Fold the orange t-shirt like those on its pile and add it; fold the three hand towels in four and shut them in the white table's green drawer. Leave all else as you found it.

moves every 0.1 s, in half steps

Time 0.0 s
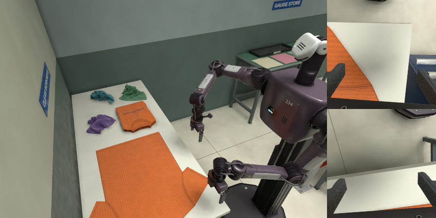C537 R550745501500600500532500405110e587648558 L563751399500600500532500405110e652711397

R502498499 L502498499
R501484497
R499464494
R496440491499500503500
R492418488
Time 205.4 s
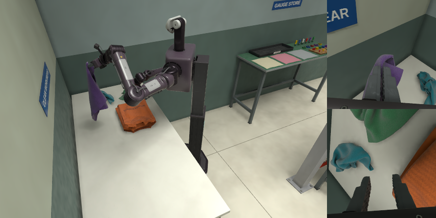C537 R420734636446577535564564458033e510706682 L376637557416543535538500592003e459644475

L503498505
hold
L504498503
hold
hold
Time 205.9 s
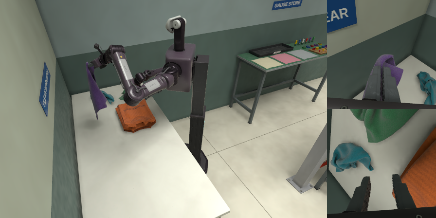C537 R420734636446577535564564458033e510706682 L376637557416543535538500592003e459644476

B499501501
B495504508
B487509519
B477515533
B468521545
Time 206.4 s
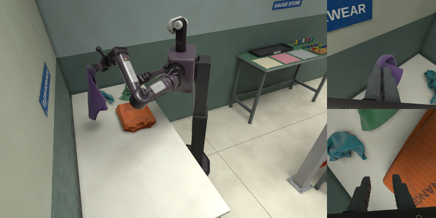C537 R421735622444577531567564462033e509706676 L383637541414543528531501595003e469644466

B461525555
B455528563
L504498498501500502500 B450531570
L502498504 B448532573
B447532574
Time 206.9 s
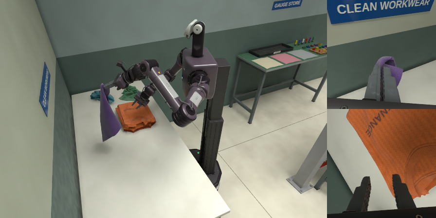C537 R440734569438577516574564481033e509706646 L423637481410542506507500600003e523644433

B448532573
B450530570
B455528564
B461525556
B468520545
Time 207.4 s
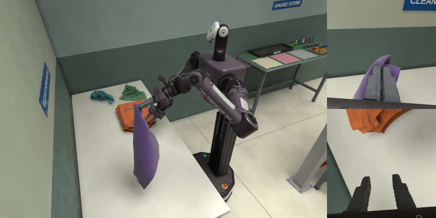C537 R468734526436576501576564499033e517706617 L474637436411542484482500598003e583644414

B476515534
B486510521
B495504509
hold
hold
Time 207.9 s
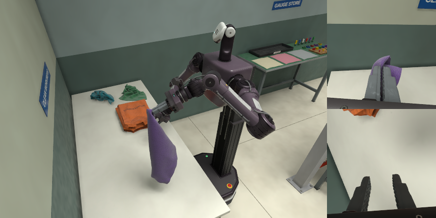C537 R475734518436577497577564503033e521706609 L486637429412542479477500597003e601644412

hold
hold
hold
hold
hold
